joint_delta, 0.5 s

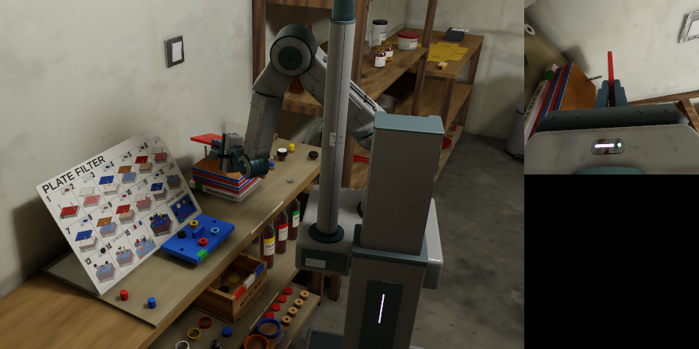R joints -101 39 -12 130 46 -70 -80, 209 534 192, 68 72 -11, 24 -8 97, 9. Torso joints 528. Base. Camera -1087 78 833, 85 20 -48, 23 -97 0

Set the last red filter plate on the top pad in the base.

R484529501481544485464491 B500500500
